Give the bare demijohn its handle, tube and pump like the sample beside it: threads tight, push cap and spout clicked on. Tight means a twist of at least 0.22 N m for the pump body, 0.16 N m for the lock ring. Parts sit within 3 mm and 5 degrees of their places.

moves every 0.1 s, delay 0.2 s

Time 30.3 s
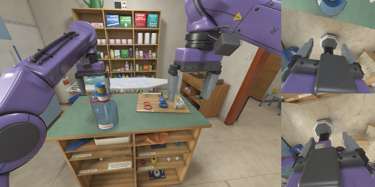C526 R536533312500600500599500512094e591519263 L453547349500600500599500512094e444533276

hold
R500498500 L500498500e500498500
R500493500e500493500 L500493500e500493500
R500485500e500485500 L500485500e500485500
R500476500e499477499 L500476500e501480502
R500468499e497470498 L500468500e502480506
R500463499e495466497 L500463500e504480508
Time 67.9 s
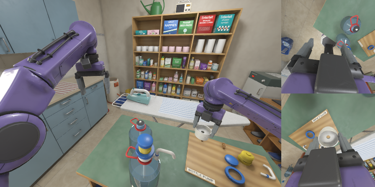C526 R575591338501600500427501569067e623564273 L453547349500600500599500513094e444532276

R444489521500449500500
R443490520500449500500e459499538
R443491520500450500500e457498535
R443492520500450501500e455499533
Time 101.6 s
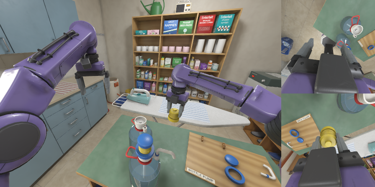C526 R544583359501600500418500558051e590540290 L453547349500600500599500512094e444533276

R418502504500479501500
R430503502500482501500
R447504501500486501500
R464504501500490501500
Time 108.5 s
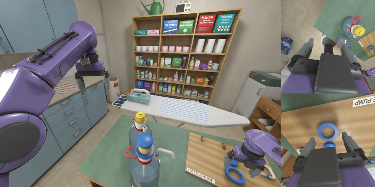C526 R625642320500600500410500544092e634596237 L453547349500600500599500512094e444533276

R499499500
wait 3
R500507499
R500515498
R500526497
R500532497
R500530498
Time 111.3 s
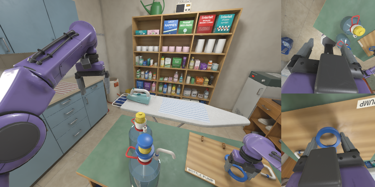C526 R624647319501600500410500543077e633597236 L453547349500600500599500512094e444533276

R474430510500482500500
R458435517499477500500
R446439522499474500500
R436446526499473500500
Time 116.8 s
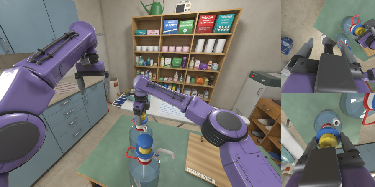C526 R502596362500600501463500407077e563554304 L453547349500600500599500512094e444532276

R499508500499576500500e496488494
R499508500500578500500e495486493
R499508500500579500500e494485493
R499508500500579500500e493485492
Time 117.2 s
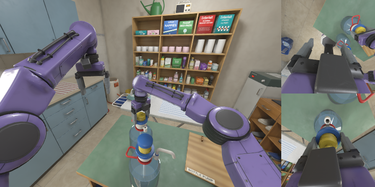C526 R502597362500600500414500449077e561550303 L453547349500600500599500512094e444533276

R500508500500579500500e492485492
R500508500500579500500e492486492
R500508500500579500500
R500508500500579500500
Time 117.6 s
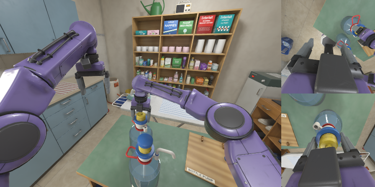C526 R502597362500600501404500529077e559545301 L453547349500600500599500512094e444533276

R500508500500579500500
R500508500500579500500
R500508500500579500500
R500508500500579500500
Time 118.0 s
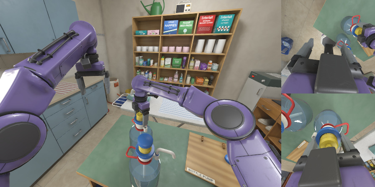C526 R502597362500600501456499590077e556541298 L453547349500600500599500512094e444533277

R500508500500579500500e487491491
R501508500500579500500
R501508500500579500500
R500508500500579500500
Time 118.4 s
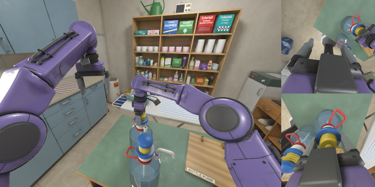C526 R502597362500600501526499596077e551537294 L453547349500600500599500512094e444533276

R500508499500580500500
R500508499500580500500
R500508499500579500500
R500508499500579500500
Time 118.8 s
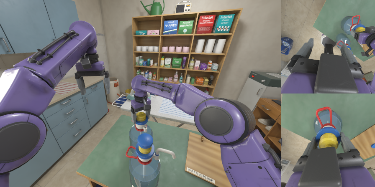C526 R502597362500600501593500537077e547535291 L453547349500600500599500512094e444533276

R500508499499579500500
R500508499499579500500
R499508499499579500500e486500494
R499508499500579500500e491501497
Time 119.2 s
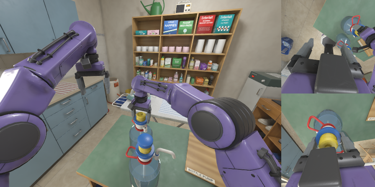C526 R503597362500600501590500456077e542533288 L453547349500600500599500512094e444533276

R499508499500577500500e492501497
R499505499500564500500
R499502499500548500500
R499501500500529500500
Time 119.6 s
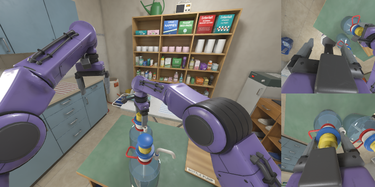C526 R503597362500600501538501408077e538533287 L453547349500600500599500512094e444533276

hold
hold
hold
R499501499500501500500
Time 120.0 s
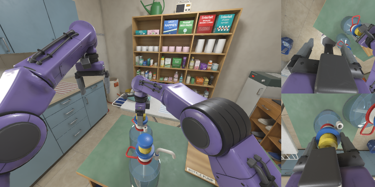C526 R503597362500600500488500401077e537533285 L453547349500600500599500512094e444533276

hold
hold
R499501499500500500516
hold
hold
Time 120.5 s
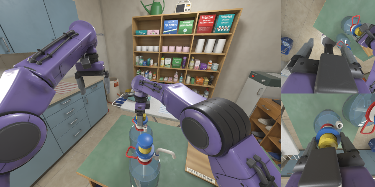C526 R503597362500600500485500401077e537533285 L453547349500600500599500512094e444533276

R499499500
R500499500500499500500
R500499500500492500500
R500500500500482500500
R500500500500464500500
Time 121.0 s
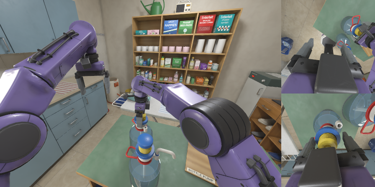C526 R502597362500600500486500401093e536533285 L453547349500600500599500512094e444533276

R500500500500448500500
R500500500500436500500
R500500500500430500500
R500500500500428500500
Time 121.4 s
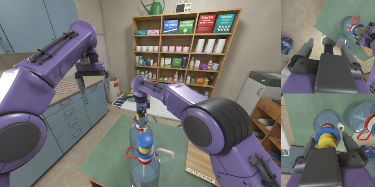C526 R502597362500600500514500401093e538533286 L453547349500600500599500512094e444533276

R500500500500428499500
R500500500500428499500
R500500500500427499500
R501500500500427500500
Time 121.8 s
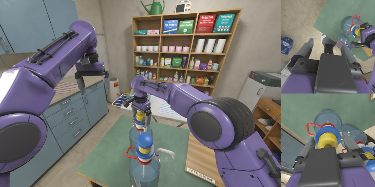C526 R502597362500600500577500437093e542533288 L453547349500600500599500512094e444533276

R501500500500427500500e518506511
R501500500500428500500
R500500500500428500500
R500500500500428500500
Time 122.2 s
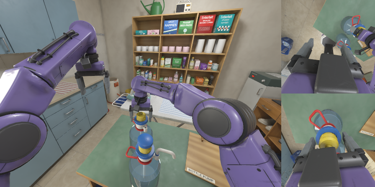C526 R502597362500600500600500508093e547534291 L453547349500600500599500512094e444533276

R500500500500427500500
R500500500500427499500
R500500500500427499500e514512511
R500500500500428499500
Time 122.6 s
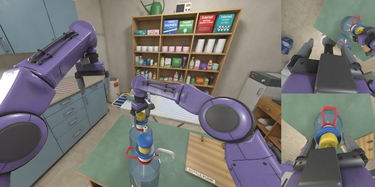C526 R502597362500600501573500568093e552537293 L453547349500600500599500512094e444533276

R500500500500428500500
R500500500499428500500
R500500500500427500500
R499500500500427500500
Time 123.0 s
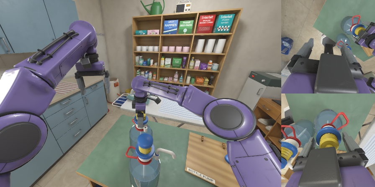C526 R502597362500600500496500600093e556540297 L453547349500600500599500512094e444533276

R500500500500427500500e510515510
R499500500500428500500
R500500500500430500500
R500500500500441500500
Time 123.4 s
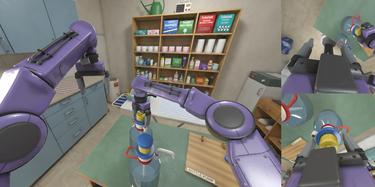C526 R502597362500600500427500569093e559544299 L453547349500600500599500512094e444533276

R500500500500455500500
R500500500500473500500
hold
R500499499500495500500
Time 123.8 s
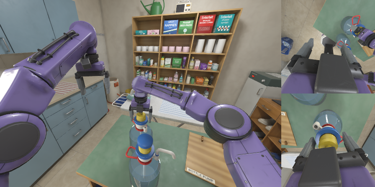C526 R502598362500600500400500509093e561548302 L453547349500600500599500512094e444533276

hold
R500500499
R500500500500500500473
hold
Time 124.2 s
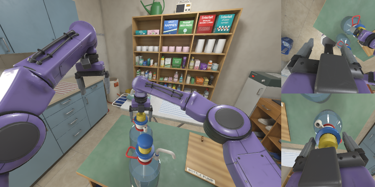C526 R502597362500600500400500497093e561549302 L453547349500600500599500512094e444533276

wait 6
R499500500
hold
hold
R499504500500508500500
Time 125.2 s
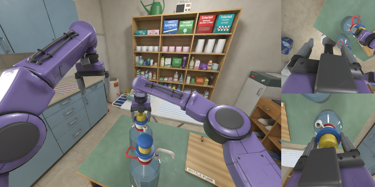C526 R502597362500600500400500497078e561549302 L453547349500600500599500512094e444533276

R499507500500518500500e501501500
R499507500500537500500e499497498
R499507500500552500500e497493496
R499507500500564500500e495489494
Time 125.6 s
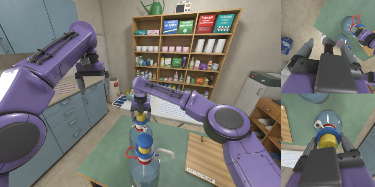C526 R502598362500600500400500506078e560549302 L453547349500600500599500512094e444533276

R499507500500570500500e493487493
R499507500500573500500e492488493
R499507500500573500500
R500507500500573500500
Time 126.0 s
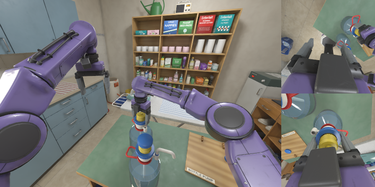C526 R502598362500600501418500557078e559545300 L453547349500600500599500512094e444533277

R500507500500573500500
R500507500500574500500
R500507500500574500500
R500507500500574500500e489491492
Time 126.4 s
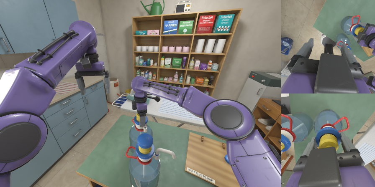C526 R502598362500600501490499599078e556541298 L453547349500600500599500512094e444533277

R500507500500573500500
R500507500500573500500
R500507500500573500500
R500507500500573500500
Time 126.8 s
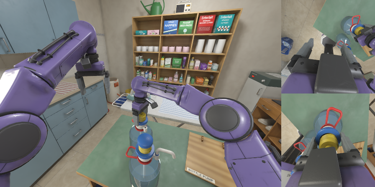C526 R502598362500600501562499578078e552538295 L453547349500600500599500512094e444533277

R500507499500574500500
R500507499500574500500
R500507499500574500500
R499507499500573501500
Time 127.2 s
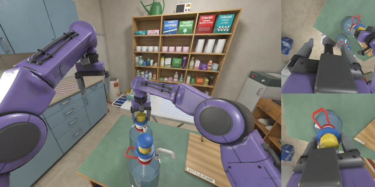C526 R502598362500600501597500523078e548535292 L453547349500600500599500512094e444533276

R499507499500573501500e486497493
R499507499500573501500
R499507499500573501500
R499507499500573501500
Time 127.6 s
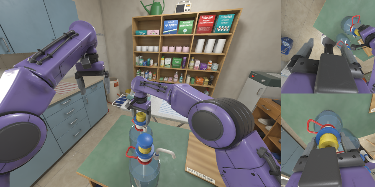C526 R502598362501600501581500441078e543534289 L453547349500600500599500512094e444533276

R499507499500571501500
R498504500500561501500
R498501500500546500500
R499500500500529500500
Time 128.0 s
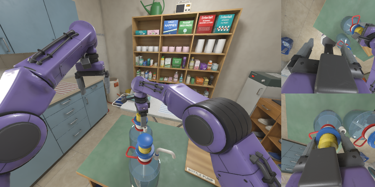C526 R503598362500600500518500402078e538533287 L453547349500600500599500512094e444533276

hold
hold
hold
hold
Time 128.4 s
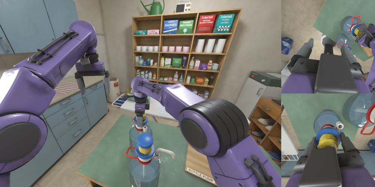C526 R502598362500600500487500401078e536533285 L453547349500600500599500512094e444533276

R499500500
R499500500500500500514
hold
hold
hold
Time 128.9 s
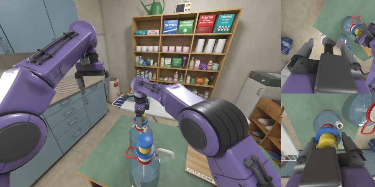C526 R502598362500600500485500401092e536533285 L453547349500600500599500512094e444533276

R500500500500499500500
R500500500500492500500
R500500500500482500500
R500500500500464500500
R500500500500448500500
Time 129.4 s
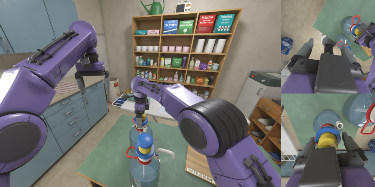C526 R502598362501600500489500401092e536533285 L453547349500600500599500512094e444533276

R501500500500436500500
R501500500500430500500
R501500500500428500500
R500500500500427500500
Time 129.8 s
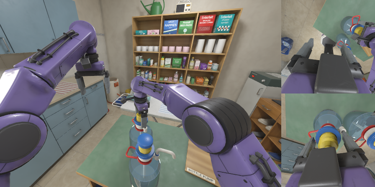C526 R502598362500600500540500408092e538533286 L453547349500600500599500512094e444533276

R500500500499427500500e518504510
R500500500499427500500
R500500500500428500500
R500500500500428500500
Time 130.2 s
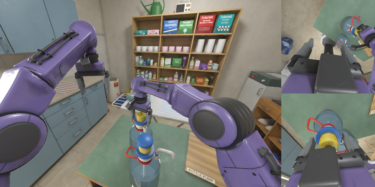C526 R502598362500600500592500462092e543534289 L453547349500600500599500512094e444533276

R500499500500428500500
R500499500500427500500
R499500500500427500500e516510511
R500500500500427500500
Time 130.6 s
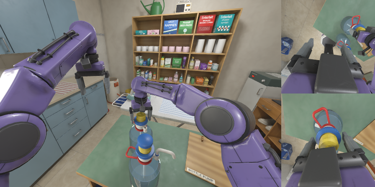C526 R502598362500600500593500536092e548535292 L453547349500600500599500512094e444533276

R500500500500428499500
R500500500500428500500
R500500500500428500500
R500500500500427500500
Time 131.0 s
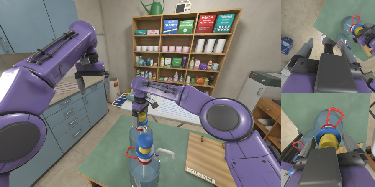C526 R502598362500600500542500591092e553538295 L453547349500600500599500512094e444533276

R500500500500427500500e512514510
R500500500500427500500
R500500500500428500500
R500500500500428500500
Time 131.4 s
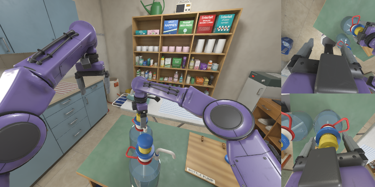C526 R502598362500600500467500594092e556541297 L453547349500600500599500512094e444533276

R500499500500428500500e509515509
R500500499500430500500
R500500500500441500500
R500500500500455500500
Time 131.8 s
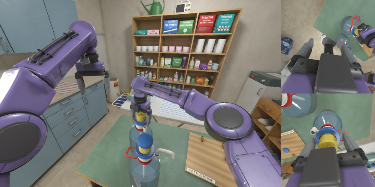C526 R502598362500600500411500546092e559546300 L453547349500600500599500512094e444533276

R500500500500472500500
hold
hold
hold
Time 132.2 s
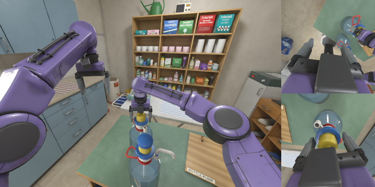C526 R502598362500600500400500502092e561549302 L453547349500600500599500512094e444532276

hold
R500500500500500500474
hold
hold
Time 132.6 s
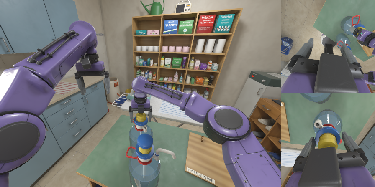C526 R502598362500600500400500497092e561549302 L453547349500600500599500512094e444532276

hold
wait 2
R500504500500509500500
R500508500500519500500
R500509500500537500500
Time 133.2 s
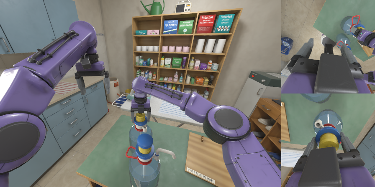C526 R502598362500600500400500497077e561549302 L453547349500600500599500512094e444532276

R500509500500552500500e497493497
R500509500500564500500e496491495
R500509500500570500500e495489494
R500509500500573500500e493488493
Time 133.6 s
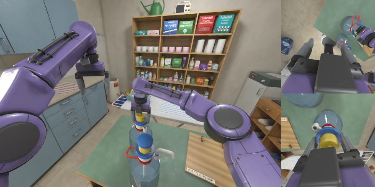C526 R502598362500600500406500533077e560548302 L453547349500600500599500512094e444533277

R500509500500573500500e492487492
R501509500500573500500e492487492
R501509500500573500500e491487492
R501509500500573500500e490488492
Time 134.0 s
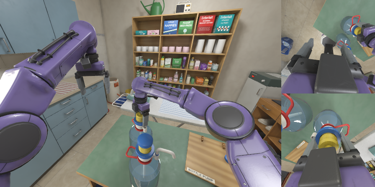C526 R502598362500600500454500589077e558544300 L453547349500600500599500512094e444533277

R501509500500574500500e489488491
R501509499500574500500e488489491
R501509499500574500500
R500509499500573500500
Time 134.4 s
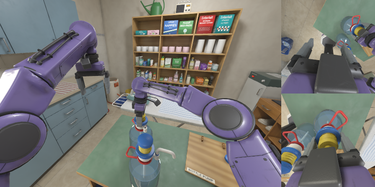C526 R502598362500600500519500598077e555540297 L453547349500600500599500512094e444533277

R500509499500573500500
R500509499499573500500
R500509499499573500500
R500509499499573500500
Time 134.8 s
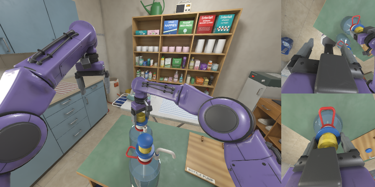C526 R502598362500600501587500550077e551536293 L453547349500600500599500512094e444533277

R500509499499573500500
R500509499499574500500e485497493
R500509499500574500500e486497493
R499509499500574500500
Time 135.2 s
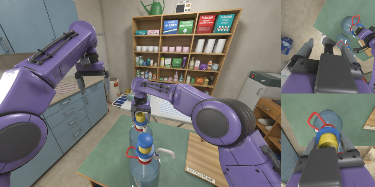C526 R502599362500600501597500476077e545534290 L453547349500600500599500512094e444533277

R499509499500573501500
R499509499500573501500
R499509500500571501500
R499509500500560500500
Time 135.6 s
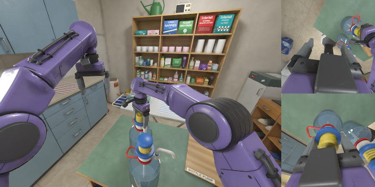C526 R502599362501600501560500420077e541534288 L453547349500600500599500512094e444533276

R499508500500546500500
R499508501501529500500
hold
hold
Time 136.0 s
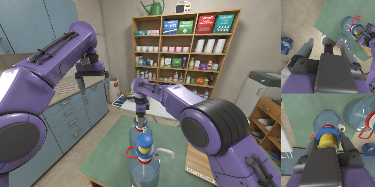C526 R502599362500600500499500400077e537534287 L453547349500600500599500512094e444533277

hold
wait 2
R499504502
R499501502500502500515
R499500502
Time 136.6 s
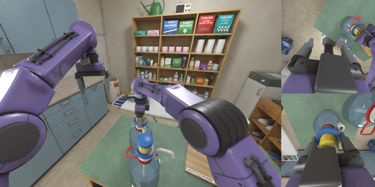C526 R502599362500600500487500401077e536534286 L453547349500600500599500512094e444533277

hold
R500498500501501500500
hold
hold
